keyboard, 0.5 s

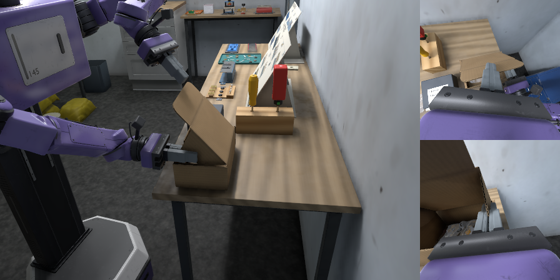R -62 432 663, 98 9 -16, -16 1 -99, 6. L -86 269 789, 62 67 -41, -55 0 -83, 0. Base. Camera 530, -2 51 86, 100 5 0

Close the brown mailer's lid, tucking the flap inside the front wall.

R> x2 L> a11 f78 s13 k8 e2 l11
